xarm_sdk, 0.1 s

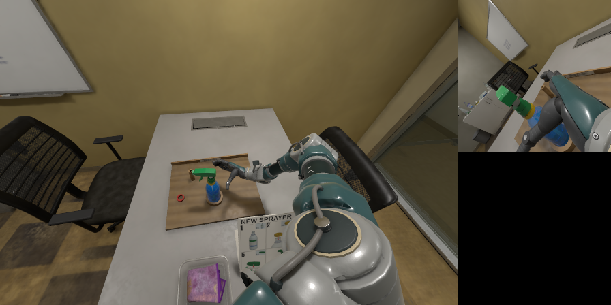R 504 -301 213, 23 95 -19, 97 -24 0, 96, tips 15 -36 106, 21 130 107, 4 130 108, -12 131 105, -30 123 85. Base. Head -39 47. Camera 115 -57 872, 53 -43 -73, -63 -78 0
arm.set_servo_cartesian([504.3, -301.1, 213.0, -179.5, -79.2, 75.8])
arm.set_gripper_position(850)
arm.move_thumb(14.6, -36.4, 106.4)
arm.move_index(21.1, 129.8, 106.9)
arm.move_middle(3.8, 130.2, 108.4)
arm.move_ring(-12.5, 131.1, 104.5)
arm.move_little(-30.1, 123.4, 85.5)
base.move(0.0, 0.0, 0.0)
head.move(-39.1, 46.9)

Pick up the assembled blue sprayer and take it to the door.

arm.set_servo_cartesian([512.8, -264.4, 212.2, -179.3, -79.2, 75.6])
arm.move_thumb(14.7, -36.6, 106.2)
arm.move_index(20.9, 130.6, 107.1)
arm.move_middle(3.8, 130.4, 108.3)
arm.move_ring(-12.2, 131.3, 104.0)
arm.move_little(-31.0, 124.9, 83.1)
